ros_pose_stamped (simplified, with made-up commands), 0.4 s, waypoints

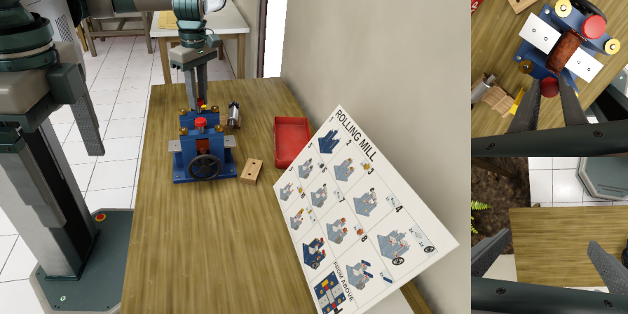R 368 -477 1139, 0 0 -100, 0 100 0, 128. L 472 5 998, 0 0 -100, -61 -79 0, 28. Base. Camera 593 -789 1424, -1 79 -62, 100 2 0
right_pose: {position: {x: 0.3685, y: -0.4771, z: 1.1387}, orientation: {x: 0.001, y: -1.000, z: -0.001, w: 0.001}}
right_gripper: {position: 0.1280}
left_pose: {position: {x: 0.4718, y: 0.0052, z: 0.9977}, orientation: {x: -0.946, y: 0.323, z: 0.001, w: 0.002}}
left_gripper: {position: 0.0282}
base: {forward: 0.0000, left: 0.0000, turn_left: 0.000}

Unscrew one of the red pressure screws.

right_pose: {position: {x: 0.3683, y: -0.4771, z: 1.1388}, orientation: {x: 0.001, y: -1.000, z: -0.001, w: 0.001}}
left_pose: {position: {x: 0.4711, y: 0.0056, z: 0.9978}, orientation: {x: -0.979, y: -0.205, z: 0.002, w: 0.002}}
left_gripper: {position: 0.0189}
base: {forward: -0.0001, left: -0.0002, turn_left: -0.001}
